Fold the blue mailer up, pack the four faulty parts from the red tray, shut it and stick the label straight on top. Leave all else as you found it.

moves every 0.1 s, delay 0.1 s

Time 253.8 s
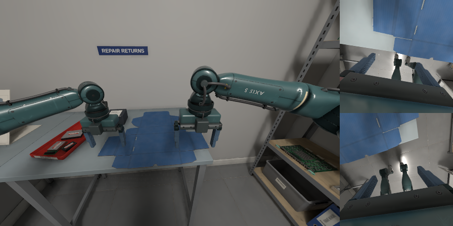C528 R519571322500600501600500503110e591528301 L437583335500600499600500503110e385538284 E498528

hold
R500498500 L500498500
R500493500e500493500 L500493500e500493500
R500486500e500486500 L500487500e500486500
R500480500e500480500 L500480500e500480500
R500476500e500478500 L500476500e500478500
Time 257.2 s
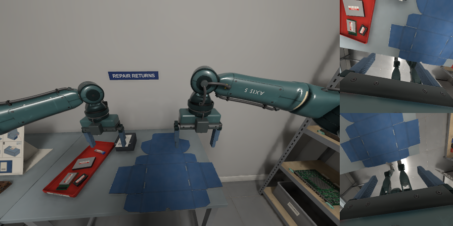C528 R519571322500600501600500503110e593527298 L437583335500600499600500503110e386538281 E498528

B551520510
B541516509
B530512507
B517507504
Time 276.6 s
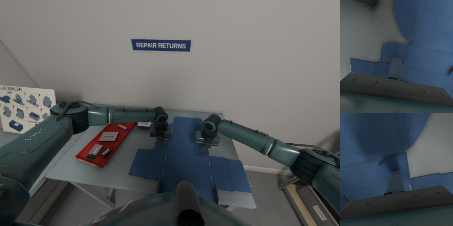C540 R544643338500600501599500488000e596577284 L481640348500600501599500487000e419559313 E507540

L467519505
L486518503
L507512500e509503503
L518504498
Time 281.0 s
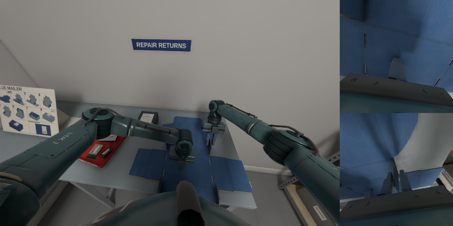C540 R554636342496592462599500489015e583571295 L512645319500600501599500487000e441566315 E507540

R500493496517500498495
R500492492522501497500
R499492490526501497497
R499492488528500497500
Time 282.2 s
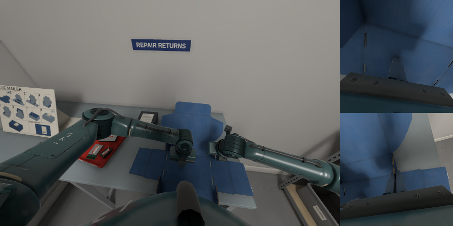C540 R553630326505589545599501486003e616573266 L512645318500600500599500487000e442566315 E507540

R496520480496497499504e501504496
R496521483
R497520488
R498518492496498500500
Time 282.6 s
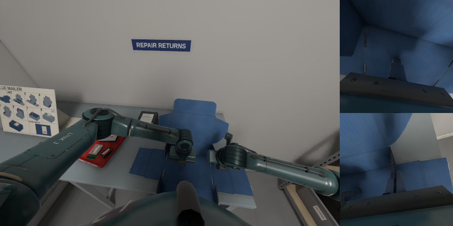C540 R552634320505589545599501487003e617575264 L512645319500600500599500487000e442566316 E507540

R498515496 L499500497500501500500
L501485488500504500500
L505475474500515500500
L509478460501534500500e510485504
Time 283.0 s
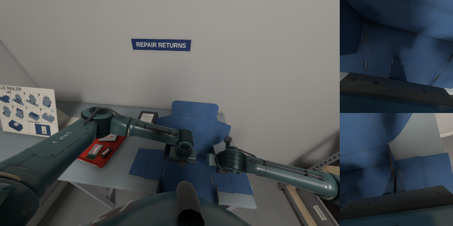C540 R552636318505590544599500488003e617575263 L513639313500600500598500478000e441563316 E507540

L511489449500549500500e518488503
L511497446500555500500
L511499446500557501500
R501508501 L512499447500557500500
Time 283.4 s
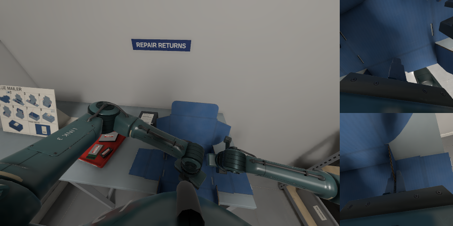C540 R551636318505590544599500488003e617575263 L518637291500600501556501417000e451560316 E507540

L511499450500553500500e534494496
L509500455500547500500
L507500467500536500500
L504500483500519500500
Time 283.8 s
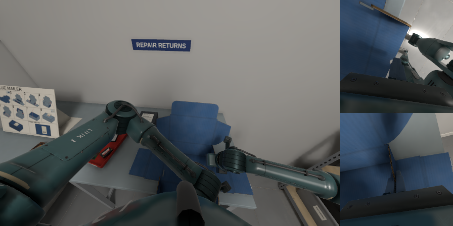C540 R551636318505590544599501488002e616575263 L522636273500600501492501400000e464559314 E507540

hold
hold
hold
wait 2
L501501502
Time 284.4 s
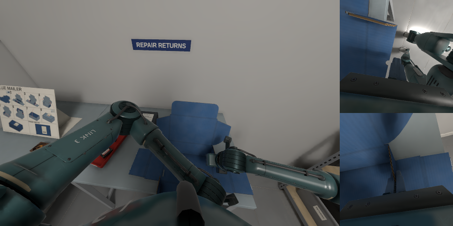C540 R551636318505590544599501488002e617575263 L522636271500600501487501401000e465559314 E507540

hold
hold
hold
L496495510
L492489521501500500500
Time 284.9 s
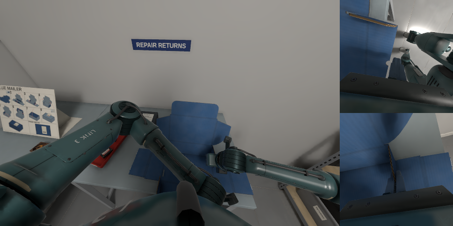C540 R551636318505590544599501488002e617575263 L522636272500600501487501401000e464558314 E507540

L486481535502501500500
L482476545503501500500
L479475551503500500500
L478478552503500500500e461473506
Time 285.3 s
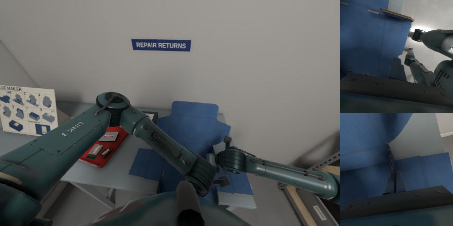C540 R551636318505590544599501488002e617575263 L516628287501600504487504401000e450549318 E507540

L478483554504501500500
L478487555504501500500
L477491556504501499500
L477492556504500499500
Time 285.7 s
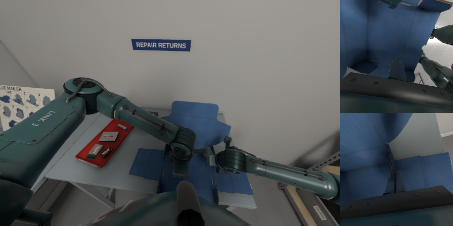C540 R551636318505590544599501488002e617575263 L506620309501600509486509401000e434541319 E507540

L477493557504500500500
L478494554504501500500e479492496
Re499501501 L481503544503501500500
L485513531503500500500
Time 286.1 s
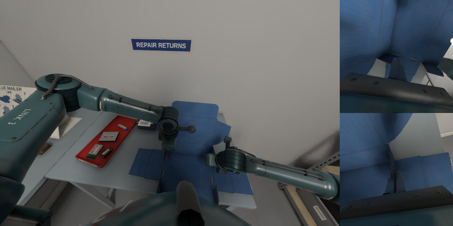C540 R551638318505590544599501488002e616576263 L497619331502599514485514402000e424540317 E507540

L491518514
R501507501 L497512504e500503500
L500508498e501499501
Le501499500
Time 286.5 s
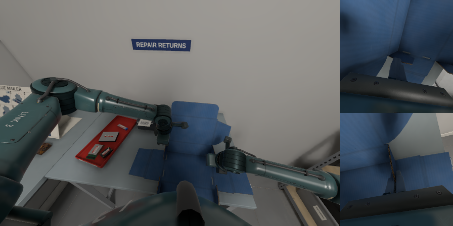C540 R551636318505590544599501488002e617575263 L493624336502599516485516402000e424542317 E507540

hold
hold
L500502499501500500500
R501506501498500500518 L500504497
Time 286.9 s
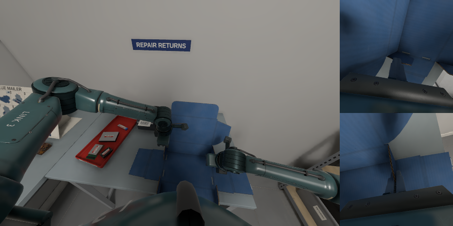C540 R551636318505590544599501488002e617575263 L493624336502599516485516402000e424542317 E507540

R500503499498501500500 L500504497
R500500497498502500500 L500503499501500499500
R499495498 L500503498502500499500
R499495499 L499504495504500499500
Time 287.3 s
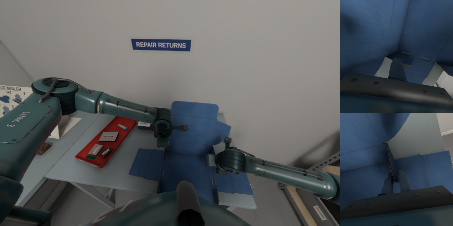C540 R551636317505591542599501487020e616575263 L493624335503598518485518403000e423542316 E507540

L498505493507500499500
L498506491510500499500
L498508490512500499500
L498509490512500498500
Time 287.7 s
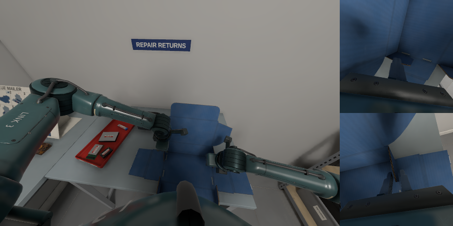C540 R551635317505591542599501487020e616575264 L493625333504595530486530406000e422543316 E507540

L498510491510500498500
L499509494508500498500
hold
R500500501500500500494 L500506500
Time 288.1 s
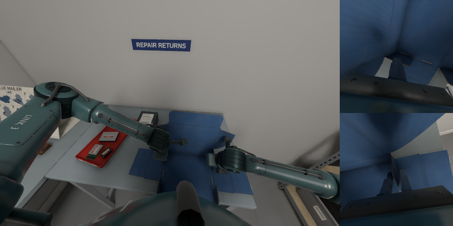C540 R551635317505591542599500487020e616575264 L492627330506590542486543411000e422545316 E507540

hold
hold
R500501501500500500495
hold
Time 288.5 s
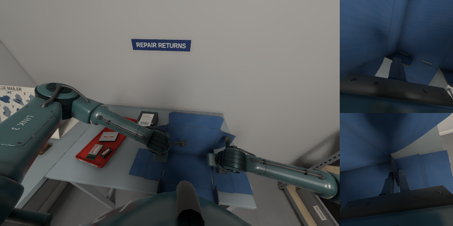C540 R551635317505591542599500487014e616575264 L492627329507590543486544411000e422545316 E507540

R500501500499500500497
hold
R500500501500500500497
hold
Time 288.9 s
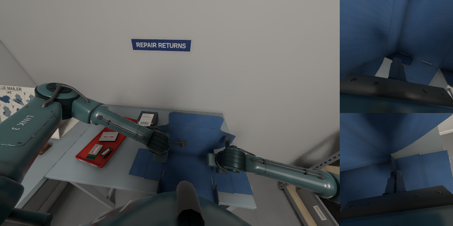C540 R551635317505591542599500487003e616575264 L492627329507590543487544411000e422545316 E507540

hold
R500501501500500500504
R500503501
R500505501
R500507501 L499504501
R501508501
L500504501
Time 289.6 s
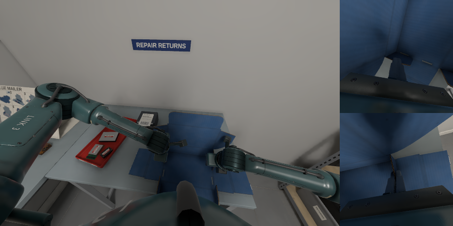C540 R551635317506591542599500487002e616575264 L492627330507590544487544411000e422545316 E507540

hold
hold
L501495496e503493501
L505487487498500501500
L515487469494500501500
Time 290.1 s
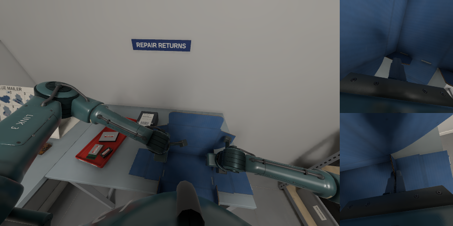C540 R551635317506591542599500487002e616575264 L493624327506590543486543411000e423543317 E507540

L525494451489500502500
L530502440486500503500
L532507438485500503500e546515504
L531512439485500502500e545518501
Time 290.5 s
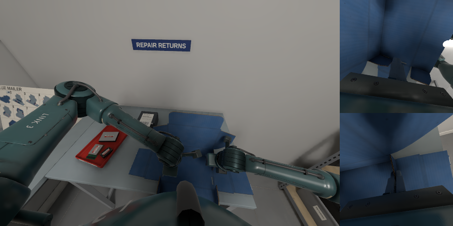C540 R551635317506591542599500487002e616575264 L503623308504596529485529405000e433545319 E507540

L531517441485500502500
L529522443486500502500
L527523447487500502500
L522520457490500501500
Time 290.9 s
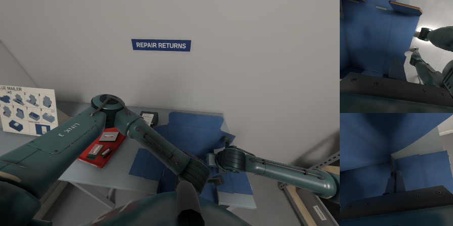C540 R551635317506591542599500487002e616575264 L516631283501600509485509402000e452555317 E507540

L516516469492500501500
L508509484
hold
hold
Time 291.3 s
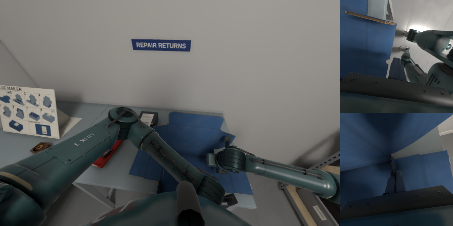C540 R551635317506591542599500487002e616575264 L521636272499600500485500401000e462564313 E507540

hold
hold
L501513501
L502525502
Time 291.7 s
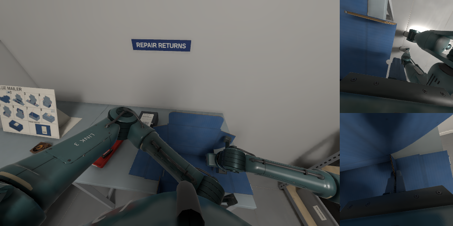C540 R551635317506591542599500487002e616575264 L521638272500600500485500401000e462565313 E507540

L502528502
L502522504
L502514507
L502507511
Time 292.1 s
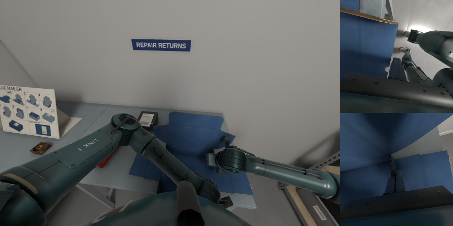C540 R551635317506591542599500487002e616575264 L522647273500600500485500401000e462569311 E507540

L501500512
L502497511
R500507498 L502493510
L502490508e499490504
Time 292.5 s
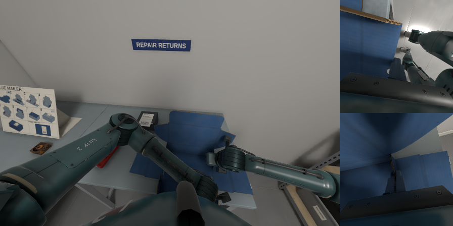C540 R552635318506590543599500486003e616575264 L522646275499600499485499401000e461568312 E507540

L502487508501499499500
R498507496 L503486508
L503485509
L503484511
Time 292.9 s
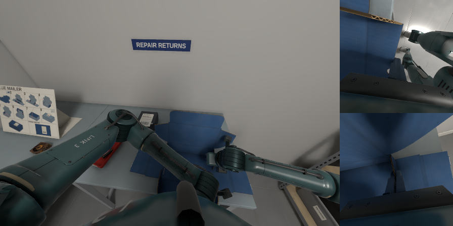C540 R552636318506590543599500486002e616575264 L522642276499600498485498401000e460566313 E507540

L504482514
L504482516502500498500
L504482518501500492500
L504482520499499484500
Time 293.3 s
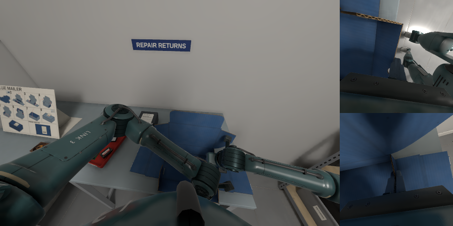C540 R552636318506590543599500486002e616575264 L523634281503600498484499401000e456561315 E507540

L504483523497499478500
L504485524497499475500
L503487522497499473500
L503488521497499473500e446508491
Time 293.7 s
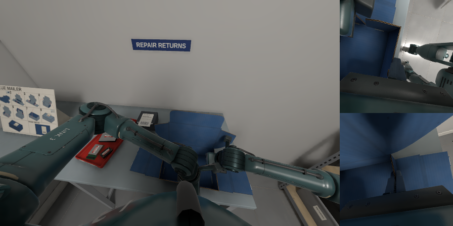C540 R552636318507590543599500485002e616576264 L524629288531595494485499401000e441561316 E507540

L502491519498500477500
L501494516498500483500
L501496510499500490500
L501497506500499496500
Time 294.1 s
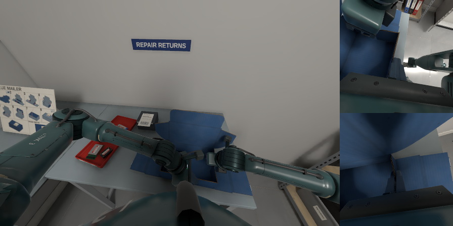C540 R552635318507590543599500485003e616576264 L524627294557582491485499401000e422564313 E507540

hold
hold
R499506497505499499500
R499504498511499498500
